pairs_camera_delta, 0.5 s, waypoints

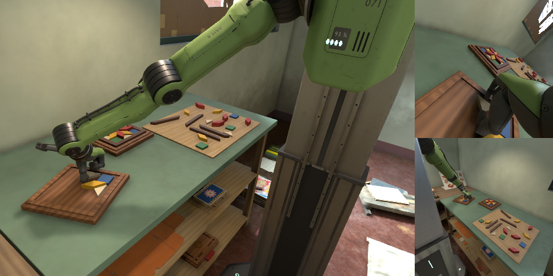R -379 123 871, -10 88 47, 9 -47 88, 17, tips 17 24 107, 17 69 108, 6 43 69, -10 41 61. Base. Camera 572, 9 -88 -47

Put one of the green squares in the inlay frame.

position x=+0 y=-4 z=-2 rotation rx=+0.5 ry=+0.1 rz=-0.1 thumb thumb_x=+0 thumb_y=+0 thumb_z=+0 index index_x=+0 index_y=+0 index_z=-1 middle middle_x=+0 middle_y=+0 middle_z=+5 ring ring_x=+0 ring_y=-1 ring_z=+5 | base forward=+0 left=+0 turn_left=+0.0
